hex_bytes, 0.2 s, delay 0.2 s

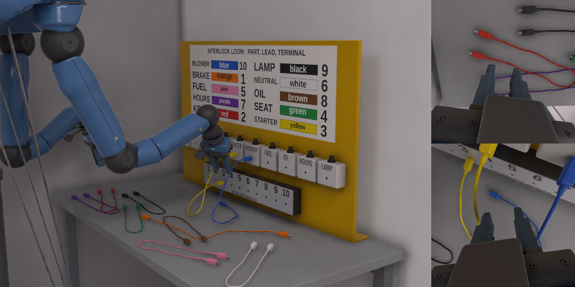R 15 440 1913, 20 86 46, 92 0 -40, 33. L -443 461 2130, 23 97 10, 41 0 -91, 24. Base. Camera 596, 0 18 98, 100 2 0

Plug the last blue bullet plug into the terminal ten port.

8307879A78FA813666A6E800800800800800800BD9800800800
